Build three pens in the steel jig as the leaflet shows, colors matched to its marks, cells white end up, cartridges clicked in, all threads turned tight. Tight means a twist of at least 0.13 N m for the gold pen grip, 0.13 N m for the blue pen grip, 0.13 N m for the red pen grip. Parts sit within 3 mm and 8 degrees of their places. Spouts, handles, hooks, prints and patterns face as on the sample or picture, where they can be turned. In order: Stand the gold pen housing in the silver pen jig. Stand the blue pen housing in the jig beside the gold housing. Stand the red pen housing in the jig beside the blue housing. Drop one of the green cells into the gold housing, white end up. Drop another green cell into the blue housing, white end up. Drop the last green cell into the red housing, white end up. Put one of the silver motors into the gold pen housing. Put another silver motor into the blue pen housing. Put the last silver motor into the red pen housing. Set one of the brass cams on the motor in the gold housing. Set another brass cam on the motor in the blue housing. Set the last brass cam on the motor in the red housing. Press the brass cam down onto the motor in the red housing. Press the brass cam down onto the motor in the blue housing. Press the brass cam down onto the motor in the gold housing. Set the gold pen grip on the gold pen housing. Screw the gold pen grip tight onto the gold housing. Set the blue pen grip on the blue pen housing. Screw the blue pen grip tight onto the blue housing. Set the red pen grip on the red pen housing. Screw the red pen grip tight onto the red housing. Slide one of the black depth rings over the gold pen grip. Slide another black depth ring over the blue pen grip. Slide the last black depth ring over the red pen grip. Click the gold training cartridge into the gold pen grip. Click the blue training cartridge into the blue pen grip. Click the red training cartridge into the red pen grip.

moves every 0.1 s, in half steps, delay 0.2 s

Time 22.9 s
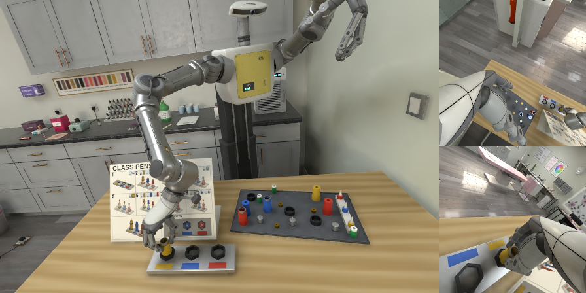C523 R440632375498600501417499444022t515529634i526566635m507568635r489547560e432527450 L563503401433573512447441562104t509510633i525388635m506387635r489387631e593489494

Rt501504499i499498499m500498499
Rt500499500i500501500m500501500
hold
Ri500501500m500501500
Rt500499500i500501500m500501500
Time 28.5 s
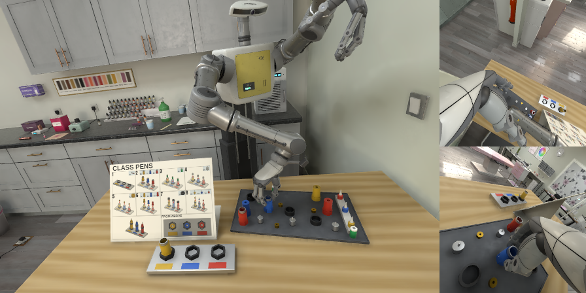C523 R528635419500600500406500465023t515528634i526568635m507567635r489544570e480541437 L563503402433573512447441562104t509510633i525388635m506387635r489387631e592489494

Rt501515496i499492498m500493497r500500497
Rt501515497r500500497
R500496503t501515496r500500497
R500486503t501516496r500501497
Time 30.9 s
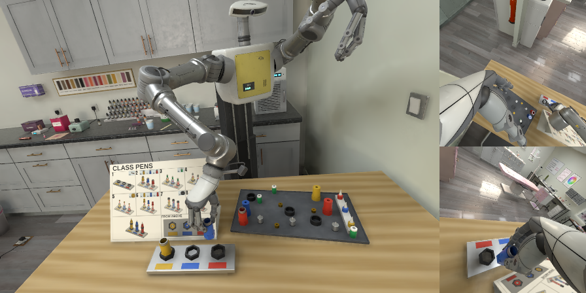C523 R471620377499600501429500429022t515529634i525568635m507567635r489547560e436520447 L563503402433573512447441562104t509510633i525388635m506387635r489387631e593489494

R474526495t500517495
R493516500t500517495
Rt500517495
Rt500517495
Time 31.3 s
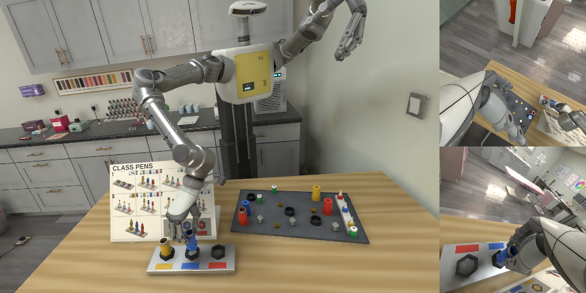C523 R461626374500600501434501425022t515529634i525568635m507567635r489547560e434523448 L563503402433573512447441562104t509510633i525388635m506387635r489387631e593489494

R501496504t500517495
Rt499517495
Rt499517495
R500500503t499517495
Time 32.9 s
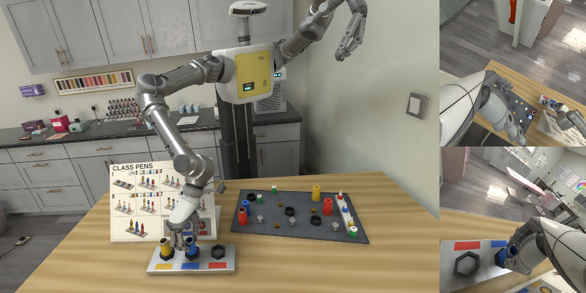C523 R460632374500600499435500424022t515529634i525568635m507567635r489547560e435526448 L563503402433573512447441562104t509510633i525388635m506387635r489387631e593489494

Rt499509498i500496499m500496499
Rt500501500i500499500m500499500
Rt500499500i500501500m500501500
hold
Rt500500499i500501500m500501500
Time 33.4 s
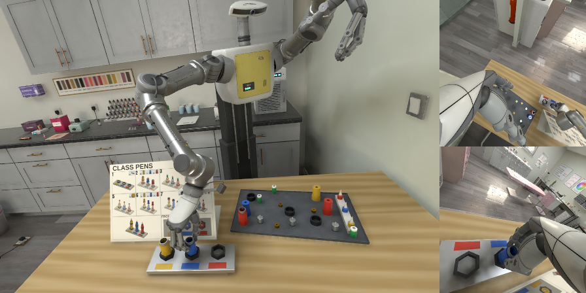C523 R460632374500600499435500424025t515527634i526569635m507568636r489547560e435526448 L563503402433573512447441562104t509510633i525388635m506387635r489387631e593489494

Rt500499500i500501500m500501500
Rt499496500i500506500m500506500
Rt499492500i500509500m500511500r500498505
Rt498490500i500512500m500513500r500499505
Rt499493500i500509500m500510500r500499506
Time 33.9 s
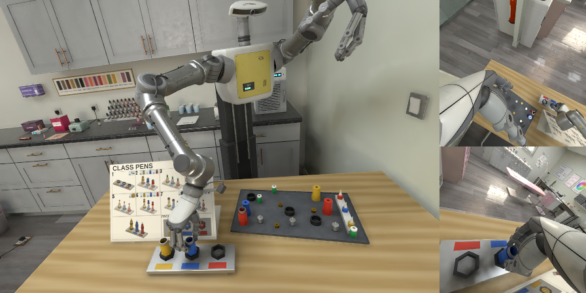C523 R460632374500600499435500424031t514525634i526573635m507572636r489547561e435526448 L563503402433573512447441562104t509510633i525388635m506387635r489387631e593489494

Rt500498500r500499505
Rr500498505
hold
Rr500499502
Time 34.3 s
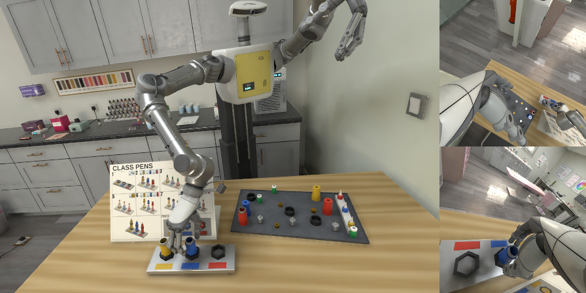C523 R460632374500600499435500424050t513517634i526583635m507584636r489545568e435526448 L563503402433573512447441562104t509510633i525388635m506387635r489387631e593489494

R502486503
R502468503
R517454509500506500500
R546448521500514500500e520480487
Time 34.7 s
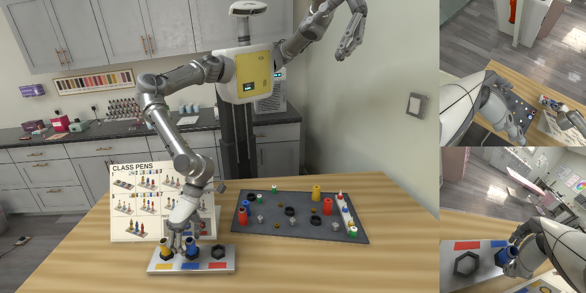C523 R460631374500600499435499424050t513518634i526583635m507584636r489543571e434524448 L563503401433573512447441562104t509510633i525388635m506387635r489387631e593489494

R576456530500524500500e540488477
R596476537500532500500
R605490543501538502500
R606498550503538500500
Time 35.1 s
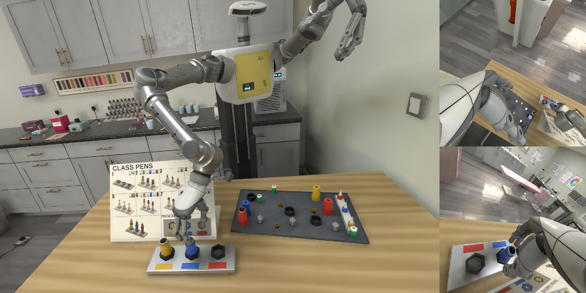C523 R471622378501600498426499433050t513518634i526583635m507584636r489543571e440521445 L563502402433573512447441562104t509510633i525388635m506387635r489387631e593489494

R599498561503538500500
R590498572503538500500
R575500582501536502500
R559506588500534500500
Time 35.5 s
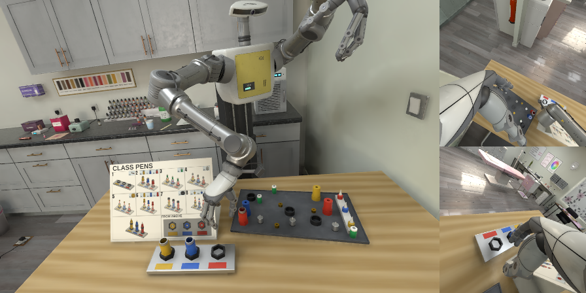C523 R492621388500600499410500456050t513518634i526583635m507584636r489543571e454526439 L563503401433573512447441561104t509510633i525388635m506387635r489387631e593489494

R541514577500528500500
R523524550503518500500
R512524526503508500500
hold
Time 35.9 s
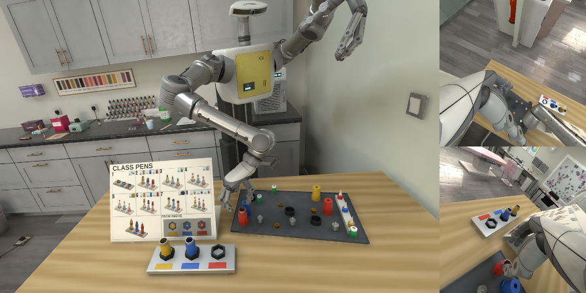C523 R503623404500600499403500476050t513518634i526583635m507584636r489543571e460531438 L563502402433573512447441562104t509510633i525388635m506387635r489387631e592489494

R502502506
hold
hold
hold
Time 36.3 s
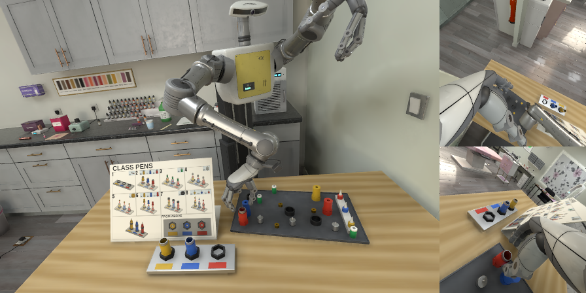C523 R504626406500600500402500478050t513518634i526583635m507584636r489543571e461532438 L563503401433573512447441562104t509510633i525388635m506387635r489387631e592489494

R501514502t500502500i500498500m500498500
R501528502t501505500i500495500m500494500
R502534503i500495500
R502528503t501504500i500495500m500494500
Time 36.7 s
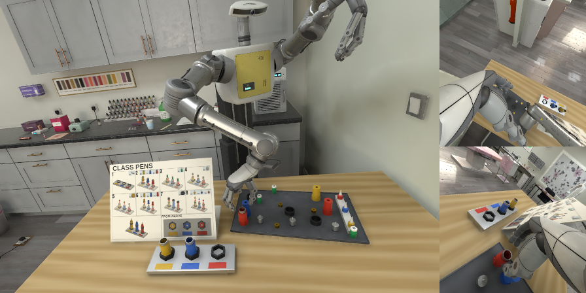C523 R504630406500600500402500478046t514520634i526581635m507582636r489543571e462534438 L563503402433573512447441562104t509510633i525388635m506387635r489387631e592489494

R501520504t501503500i500495500m500494500
R500508503t500503500i500495500m500494500
R500502503t501503500i500495500m500494500
Rt501503500i500495500m500494500
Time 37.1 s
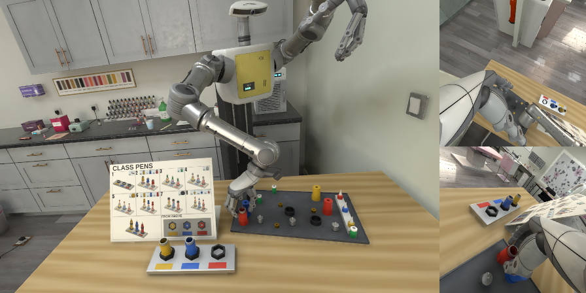C523 R504634406500600500402500478035t514524634i526576635m507575636r489543571e463537438 L563503401433573512447441562104t509510633i525388635m506387635r489387631e592489494

Rt501504500i500495500m500494500
Ri500495500m500494500
Rt500499500i500494500m500499499
Ri500494500
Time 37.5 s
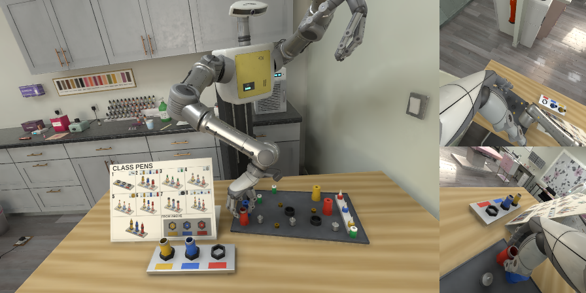C523 R504635406500600500402500478026t515527634i526569636m507568636r489543571e463537438 L563503402433573512447441562104t509510633i525388635m506387635r489387631e592489494

Rt500502500i500499500m499497499
Rt501510499i499498499m499494499r500500499
Rt502516497i499496498m499493498r500500497
Rt501513497m500494498
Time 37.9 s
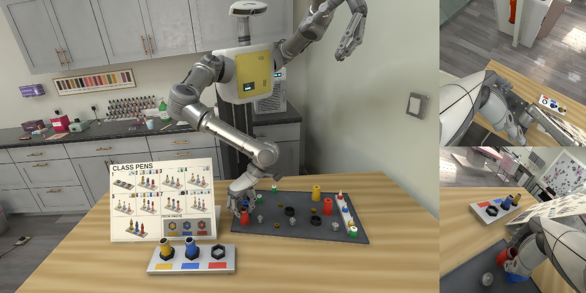C523 R504635406500600500402500478025t514525634i526566636m507567635r489543571e463537438 L563503402433573512447441562104t509510633i525388635m506387635r489387631e592489494

Rt501513497i499495498m500493497r500500497
R500496503t501513497r500500497
R501486502t501513497r500500497
R502476499500498500500t501514497m500492497r500501497
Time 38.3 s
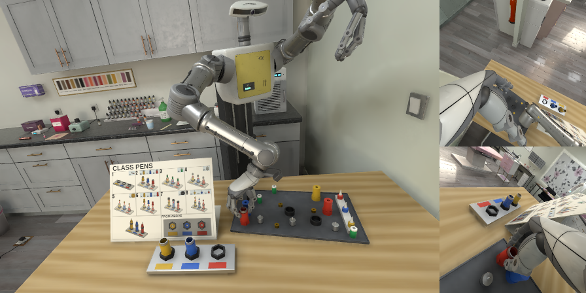C523 R504635406500600500402500478023t515527634i526566635m507567636r489543567e463537438 L563503402433573512447441562104t509510633i525388635m506387635r489387631e592489494

R504468485500490500500t501514497r500501497
R504466469500482500500t501515497r500501497
R502470453500472500500t501515496i499494498r500501497
R498478441500466500500t501515496
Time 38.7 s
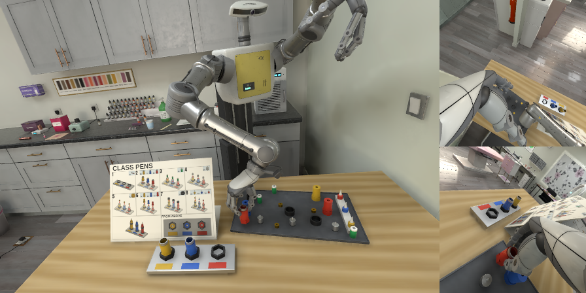C523 R504630403500600500404500474023t515527634i526566635m507566636r489544563e462533438 L563503402433573512447441562104t509510633i525388635m506387635r489387631e592489494

R483484438500466500500t501516496m499491496r500501498
R471484442499466498500t501518496i499493498m499490496r500502499
R458484449497464500500t501518496
R451482455497464500500t501518496
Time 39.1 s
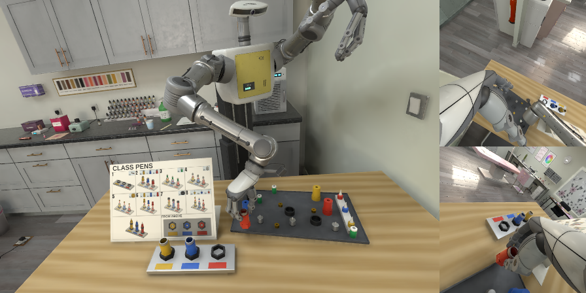C523 R502626391500600501412500452022t515528634i526566635m507567636r489546560e459529438 L563503401433573512447441562104t509510633i525388635m506387635r489387631e592489494

R446484458499464498500t501517495
R444486460499464498500t501517495
R445494461497464500500t501517495
R447500463498468501500t501517496
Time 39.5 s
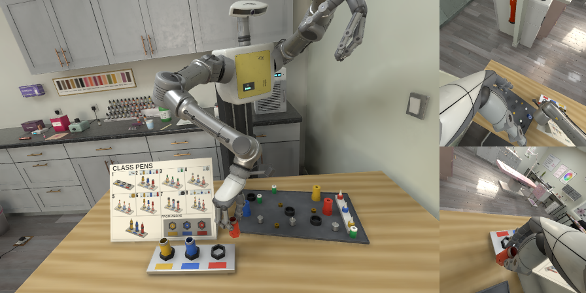C523 R492624380500600501428501431022t515528634i526566635m507567636r489547560e449524441 L563502402433573512447441562104t509510633i525388635m506387635r489387631e593489494

R461512475500478500500t501517496
R478520487499490498500t501517495m500489495
R492514499t501517495
R500504503t501517495
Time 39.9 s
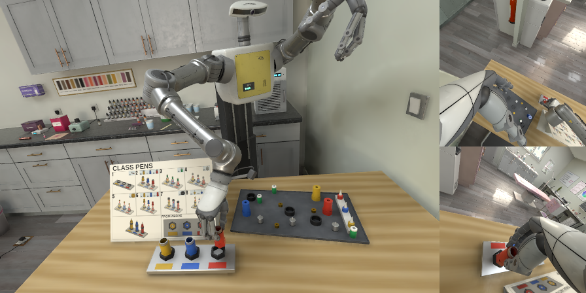C523 R482625373500600501443500418022t515528634i526566635m507567636r489547560e444524443 L563503402433573512447441562104t509510633i525388635m506387635r489387631e593489494

Rt501518496
Rt501518496
Rt501518495
Rt501518495
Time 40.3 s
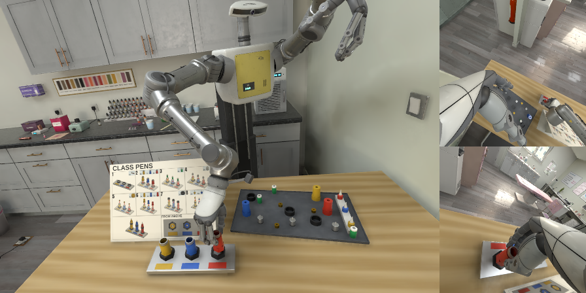C523 R482627373500600500443500418022t515528634i526565635m508566635r489547560e444525443 L563503402433573512447441562104t509510633i525388635m506387635r489387631e593489494

R500498503500498503500t501518495
R497502500502494506500t501518495
R497506500502494506500t501518495
R498508501t501518495
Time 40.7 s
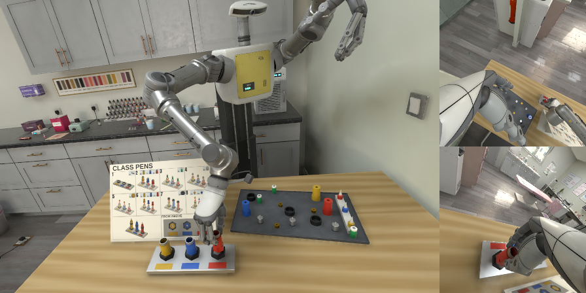C523 R481627372498600501445500417022t515528634i526565635m508566635r489547560e444525443 L563503402433573512447441562104t509510633i525388635m506387635r489387631e593489494

R500508503t501518495
R500512503t501518495
R501512502t501518495
R502510503t501518495i498494498
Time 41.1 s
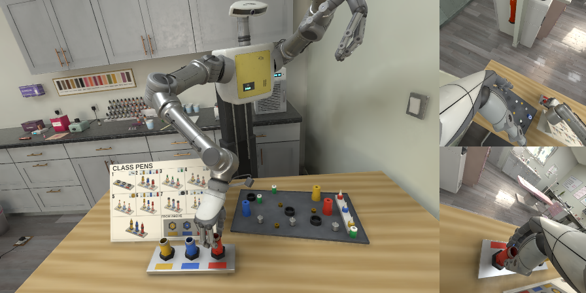C523 R481630372497600501446499416022t515528634i526565635m508566635r489547560e445527443 L563503402433573512447441562104t509510633i525388635m506387635r489387631e593489494

R501506504t501518495
Rt501518495
Rt501518495i499494498
Rt501518495
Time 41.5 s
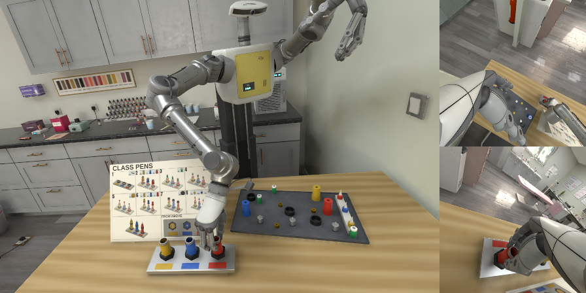C523 R481632372497600501446499416022t515528634i525566635m508566635r489547560e446528442 L563503402433573512447441562104t509510633i525388635m506387635r489387631e593489494

Rt501518495
Rt501517495
Rt500513497i499495499m499492497
Rt500505499i500498500m500497499
Rt500499500i500501500m500501500
hold
Ri500501500m500501500
Rt500499500i500501500m500501500
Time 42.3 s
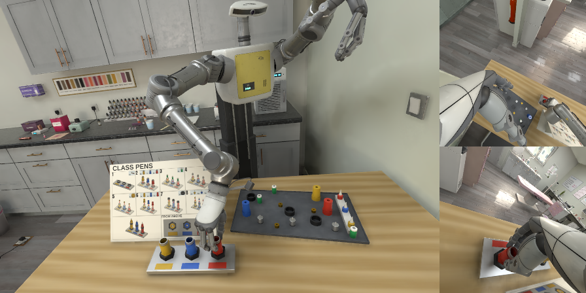C523 R481632372497600501446499416026t514526634i526567635m508568636r489547560e446528442 L563503402433573512447441562104t509510633i525388635m506387635r489387631e593489494

Rt500498500i500503500m500503500
Rt499494500i500509500m500508500r500499503
Rt499493500i500511500m500510500r500497507
Rt499496500r500497507
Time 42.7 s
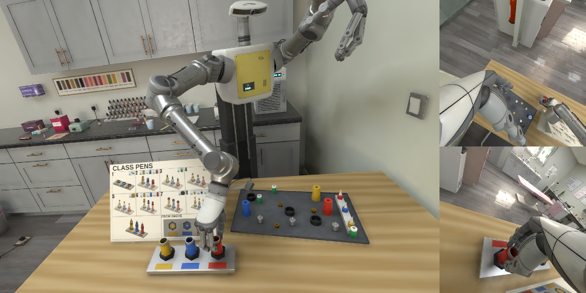C523 R481632372497600501446499416032t514523634i526571635m508572636r489547561e446528442 L563503402433573512447441562104t509510633i525388635m506387635r489387631e593489494

Rt500501500m499504500r500498507
hold
R502494503t500503500r500500503
R502480503
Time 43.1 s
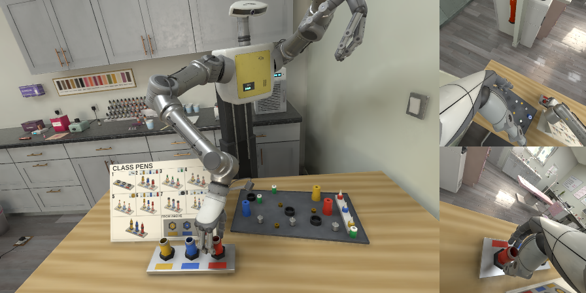C523 R481632372497600501446499416042t514521634i526579635m507579636r489543570e446528442 L563503402433573512447441562104t509510633i525388635m506387635r489387631e593489494

R503464508
R517452525500502500500
R531452547500506500500
R546470571500512500500
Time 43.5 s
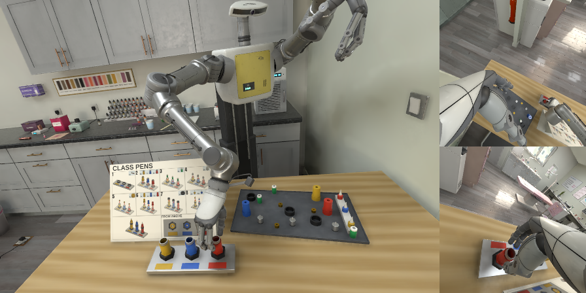C523 R482626374497600501445499416041t514522634i526579635m507579636r489544571e444524443 L563503401433573512447441561104t509510633i525388635m506387635r489387631e593489494

R556490583502514499500e523498490
R562502588502516499500e530506487
R562506588500516500500e536512485
R562508591500514500500
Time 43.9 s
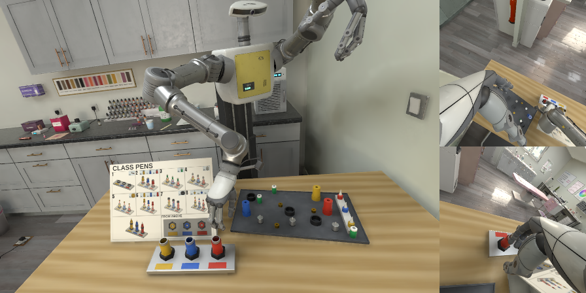C523 R493623389498600501437499422041t514522634i526579635m507579636r489544571e446522442 L563502402433573512447441562104t509510633i525388635m506387635r489387631e593489494

R562508591500514500500
R562506591500516500500
R562508591502516499500
R562508591502516499500
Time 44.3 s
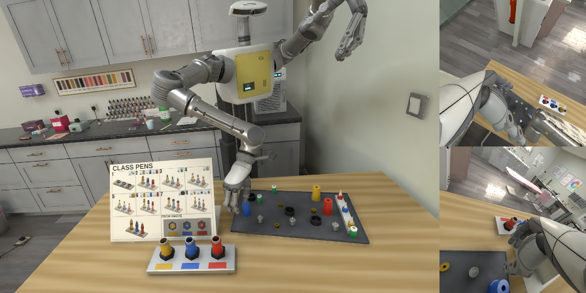C523 R506624407499600500429499429041t514522634i526579635m507579636r489544571e454526439 L563503402433573512447441562104t509510633i525388635m506387635r489387631e592489494

R561510590500516500500
R556514583500514500500
R548520574500512500500
R534524552502508499500
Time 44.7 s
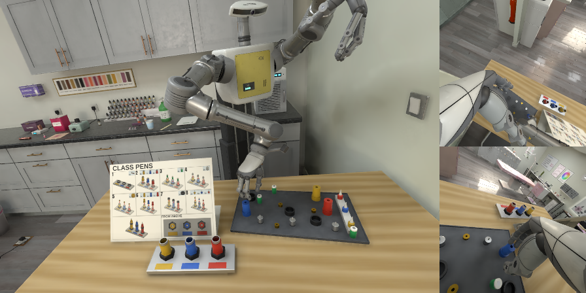C523 R519627427500600499421499438041t514522634i526579635m507579636r489544571e465533437 L563503402433573512447441562104t509510633i525388635m506387635r489387631e592489494

R517526529
R507516512
R502504506500500500500
hold
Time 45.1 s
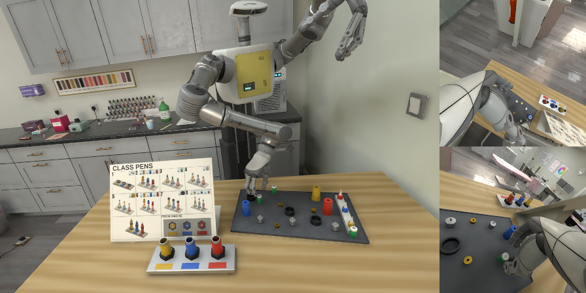C523 R523632432500600500420500440041t514522634i526579635m507579636r489544571e471539437 L563503402433573512447441562104t509510633i525388635m506387635r489387631e592489494

hold
R501510502t500502500i500498500m500497500
R501522502t501505500i500495500m500494499
R500526503i500495500
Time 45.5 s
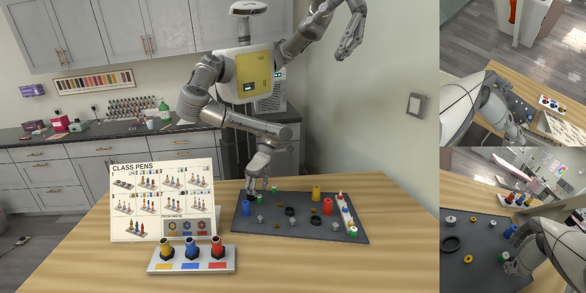C523 R523633432500600500420500440040t514523634i526579635m507579636r489544571e472539437 L563503402433573512447441562104t509510633i525388635m506387635r489387631e592489494

R500522503t501504500i500495500m500494500
R500514503t501504500i500495500m500495500
R502506503t501504500i500495500m500495500
R502500503t501504500i500495500m500495500
